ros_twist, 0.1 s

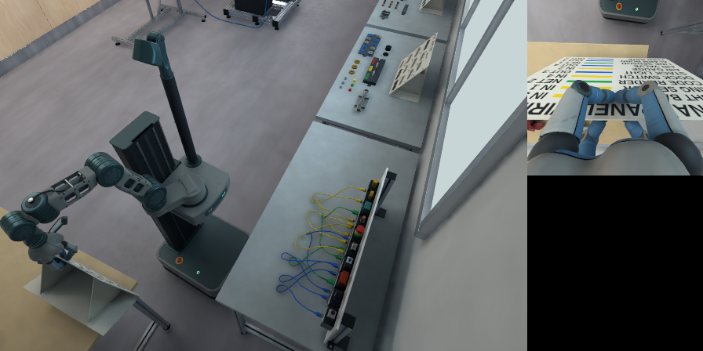R -67 -531 294, 0 -1 -100, 78 -62 0, 4, tips 0 -12 150, 11 0 151, 0 11 151, -11 0 151. Base. Camera 786 -526 1385, -31 51 -81, 86 51 -1

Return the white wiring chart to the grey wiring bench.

twist: {linear: {x: -0.003, y: 0.022, z: 0.098}, angular: {x: 0.00, y: 0.00, z: 0.00}}
gripper: {position: 0.000}
thumb: {thumb_x: 0.000, thumb_y: 0.000, thumb_z: 0.000}
index: {index_x: 0.000, index_y: 0.000, index_z: 0.000}
middle: {middle_x: 0.000, middle_y: 0.000, middle_z: 0.000}
ring: {ring_x: 0.000, ring_y: 0.000, ring_z: 0.000}
cmd_vel: {linear: {x: 0.000, y: 0.000}, angular: {z: 0.00}}
